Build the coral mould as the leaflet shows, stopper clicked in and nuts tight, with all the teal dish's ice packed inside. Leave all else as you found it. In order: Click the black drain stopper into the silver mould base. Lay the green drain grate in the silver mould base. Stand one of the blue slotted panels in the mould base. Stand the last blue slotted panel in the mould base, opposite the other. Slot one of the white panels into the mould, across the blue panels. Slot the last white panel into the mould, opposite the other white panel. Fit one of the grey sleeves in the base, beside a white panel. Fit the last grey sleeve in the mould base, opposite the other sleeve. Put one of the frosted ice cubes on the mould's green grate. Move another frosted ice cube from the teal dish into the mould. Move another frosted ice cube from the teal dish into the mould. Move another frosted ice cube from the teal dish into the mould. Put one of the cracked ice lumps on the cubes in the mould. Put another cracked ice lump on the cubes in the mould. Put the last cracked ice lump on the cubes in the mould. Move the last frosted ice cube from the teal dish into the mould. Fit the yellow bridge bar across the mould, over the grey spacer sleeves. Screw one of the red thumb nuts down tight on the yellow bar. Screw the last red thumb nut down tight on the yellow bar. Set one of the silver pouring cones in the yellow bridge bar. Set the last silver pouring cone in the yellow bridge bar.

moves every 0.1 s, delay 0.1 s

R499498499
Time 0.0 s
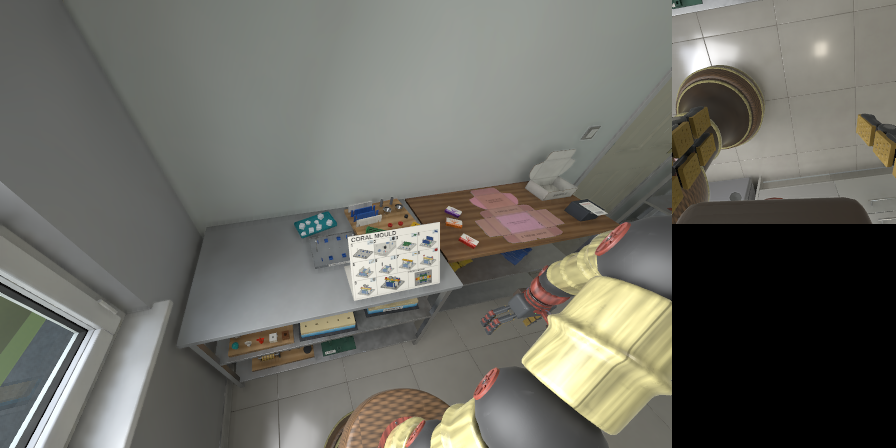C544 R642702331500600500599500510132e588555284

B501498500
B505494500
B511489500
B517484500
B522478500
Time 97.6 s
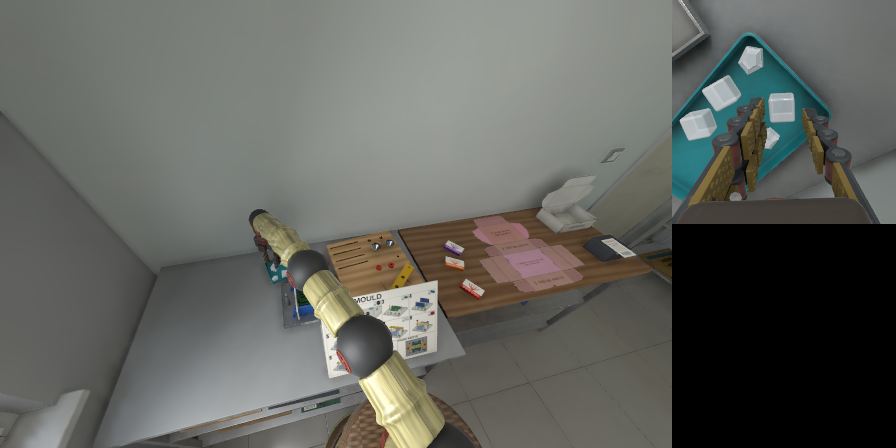C545 R425733419500600500404500527037e484632336

hold
hold
R502500497
R502503496
R502508496
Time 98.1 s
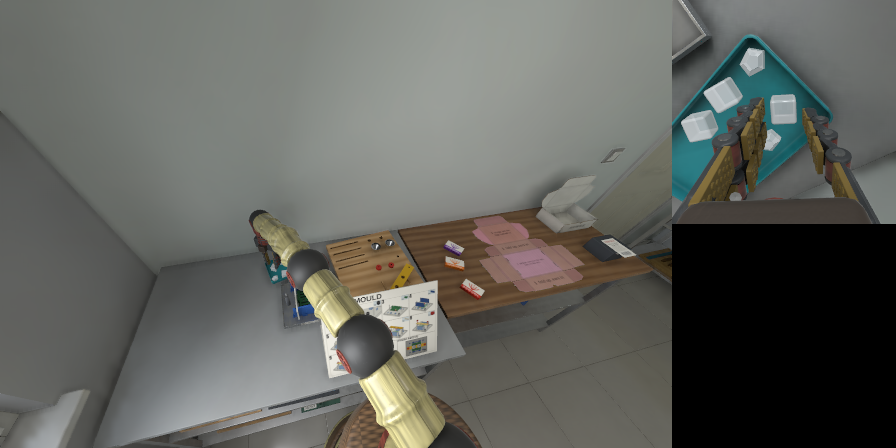C545 R425733418500600500404500527037e484632336

R502512497500499500485
R502511498
R502506498
hold
hold
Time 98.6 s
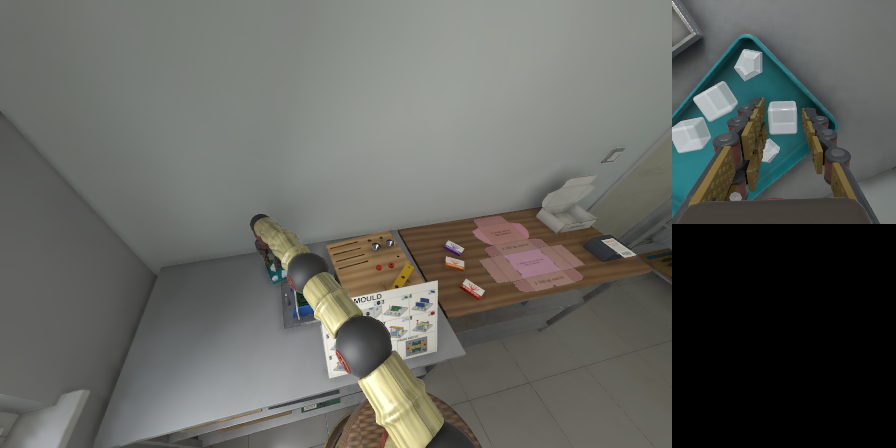C545 R425739418500600499404500526034e484636336

hold
hold
hold
R502498498501500500494
hold
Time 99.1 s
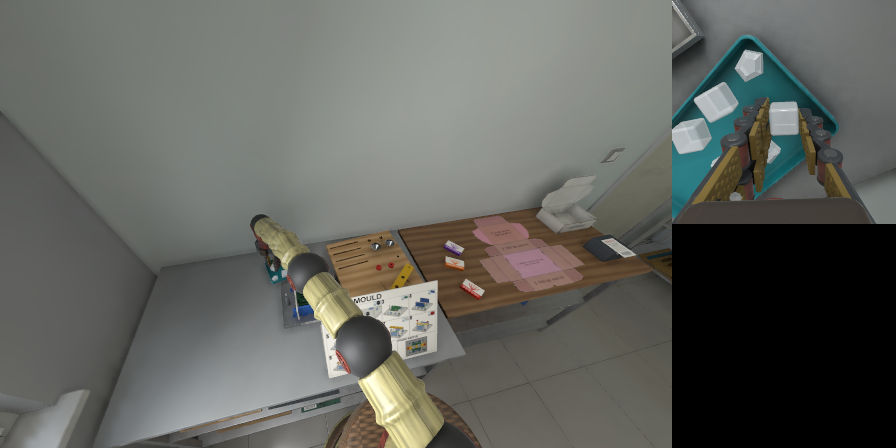C545 R425739418500600500404500526027e484636336

hold
hold
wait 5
R502493498
R502486498
R502471498
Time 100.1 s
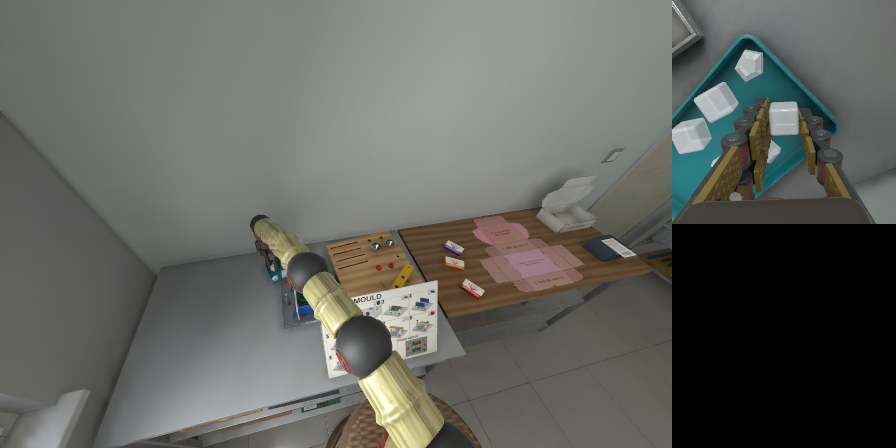C545 R425738418500600500404500526027e484635336

R503458496500501500500
R508451491499505500500
R515453484499509500500
R522466476500515500500
R528479468500520500500
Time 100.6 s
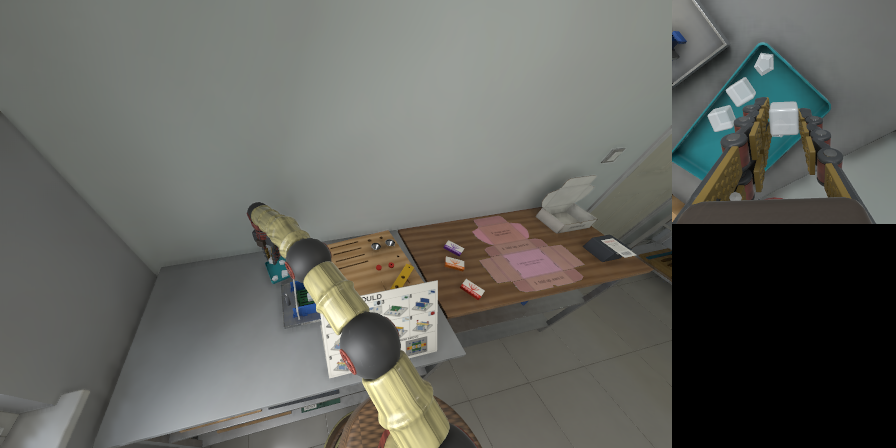C545 R428719415500600500406500533027e487615332

R533489462499523500500
R538493457499528499500
R543497452499532499500
R545499449499533499500
R544499450499532500500
